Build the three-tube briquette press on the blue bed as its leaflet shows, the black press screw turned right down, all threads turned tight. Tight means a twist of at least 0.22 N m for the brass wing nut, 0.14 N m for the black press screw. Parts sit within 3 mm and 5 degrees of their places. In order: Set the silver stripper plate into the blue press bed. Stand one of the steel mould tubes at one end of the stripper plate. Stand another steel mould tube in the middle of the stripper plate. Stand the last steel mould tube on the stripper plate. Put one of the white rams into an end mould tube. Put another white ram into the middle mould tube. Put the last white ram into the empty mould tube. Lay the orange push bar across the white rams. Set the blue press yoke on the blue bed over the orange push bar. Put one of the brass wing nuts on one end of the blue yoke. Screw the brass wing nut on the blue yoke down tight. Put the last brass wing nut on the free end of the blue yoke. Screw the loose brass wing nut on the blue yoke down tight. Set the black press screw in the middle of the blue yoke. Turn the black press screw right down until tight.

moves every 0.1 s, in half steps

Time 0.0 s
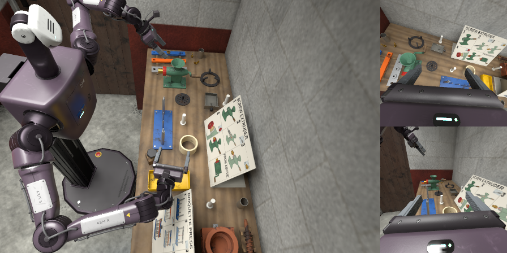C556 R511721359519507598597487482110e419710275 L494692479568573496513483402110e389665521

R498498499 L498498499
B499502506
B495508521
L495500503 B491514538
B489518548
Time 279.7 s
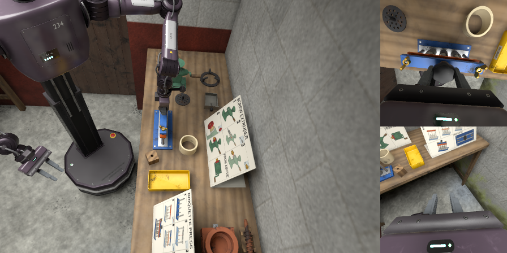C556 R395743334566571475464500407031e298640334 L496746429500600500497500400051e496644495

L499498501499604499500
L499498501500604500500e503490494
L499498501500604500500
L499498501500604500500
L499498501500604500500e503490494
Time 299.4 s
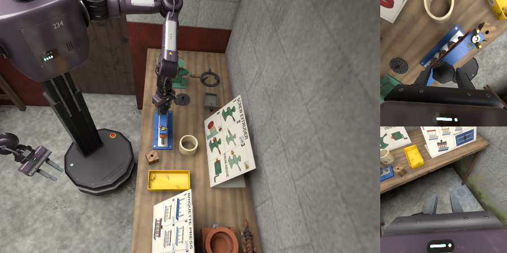C556 R395743334566571475464500407031e298640334 L495748429500600500427500432055e496642494

L500498503500500500460
L499498501500500500490
L499498501500500500490
L499498501500500500490
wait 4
L499498501500540500500
L499500501500580500500
L499500501500592500500
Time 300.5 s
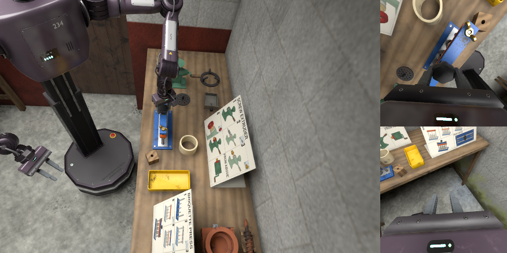C556 R395743334566571475464500407031e298640334 L496748429500600500410500457051e497642494

L499498501500592500500
L499498501500582500500
L499498501500570500500e503490492
L499498501500552500500
L499498501500532500500
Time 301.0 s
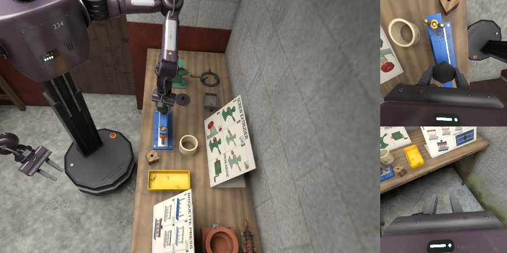C556 R395743334566571475464500407031e298640335 L496748429500600500403500526051e497640493

L499498501500516500500
hold
hold
L499498501500514500500
L499498501500526500500
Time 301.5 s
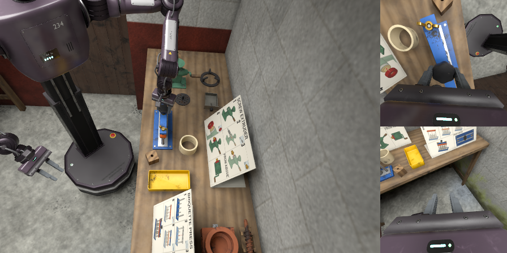C556 R395743334566571475464500407031e298640335 L496748429500600500407500537051e497640493

L499498501500524500500
L499498501500518500500
L499498501500512500500
hold
hold
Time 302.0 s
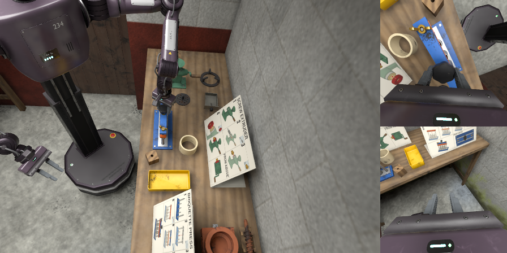C556 R395743334566571475464500407031e298640335 L496748429500600500413500549051e497639492

L499498501500500500515
hold
hold
hold
hold
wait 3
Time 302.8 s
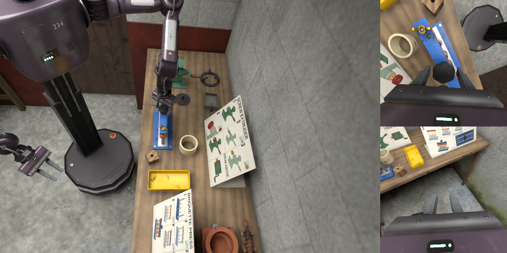C556 R395743334566571475464500407031e298640335 L496748429500600500413500549066e497639492

L498480504
L496460504
L481448515
L465444527
L453450535
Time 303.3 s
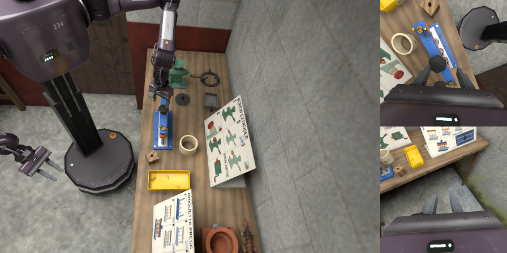C556 R395743334566571475464500407031e298640335 L490736433500600500413500549066e495636499

L449462539e483488538
L455472534
L464478525
L475486517
L484490512
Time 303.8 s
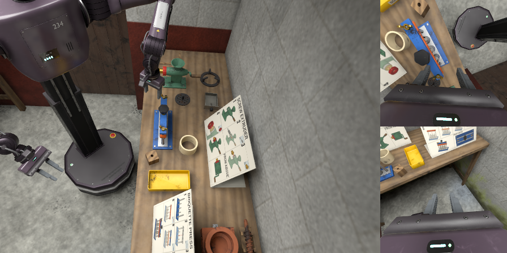C556 R395743334566571475464500407031e298640335 L480730440500600500413500549066e491635508

L491494508
hold
hold
hold
hold
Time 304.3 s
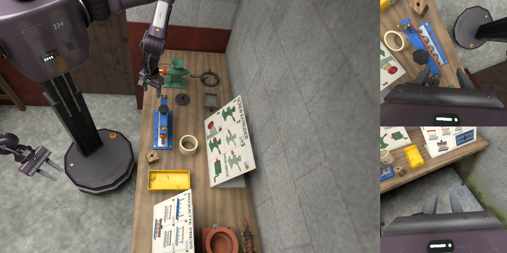C556 R395743334566571475464500407031e298640335 L480729441500600500413500549066e490635509

hold
hold
hold
hold
hold
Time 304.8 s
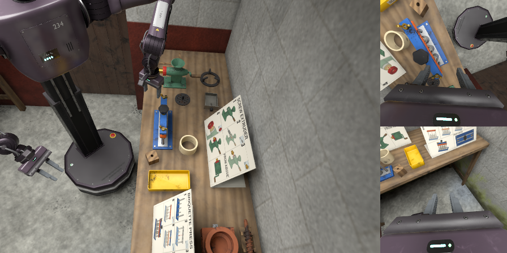C556 R395743334566571475464500407031e298640335 L480729441500600500413500549066e490635509

done
